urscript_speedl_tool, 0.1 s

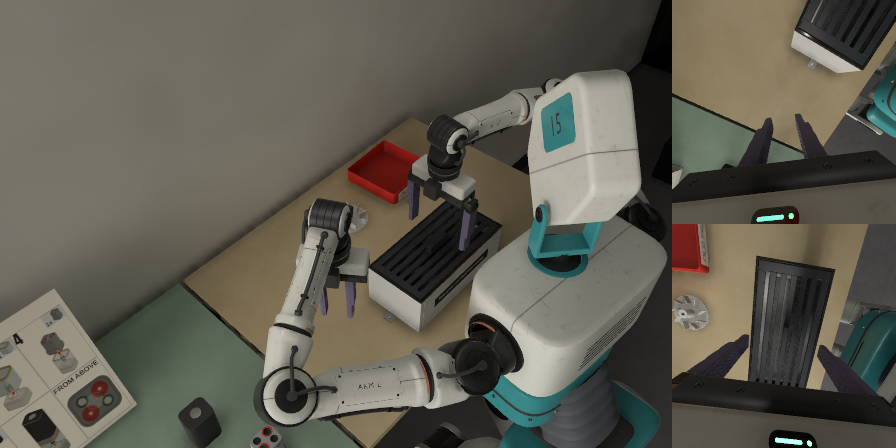R 173 979 923, 0 100 0, 72 0 -70, 128. L -50 989 722, 0 100 0, 99 0 -16, 42. Base. Camera 1147, -4 72 69, 100 5 0

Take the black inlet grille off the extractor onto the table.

speedl(in_tool([0.000, -0.002, 0.012, 0.00, 0.00, 0.00]), a=5) # right
rq_move(80) # right
speedl(in_tool([0.000, 0.000, 0.000, 0.00, 0.00, 0.00]), a=5) # left
rq_move(172) # left
set_base([0.000, 0.000, 0.00])
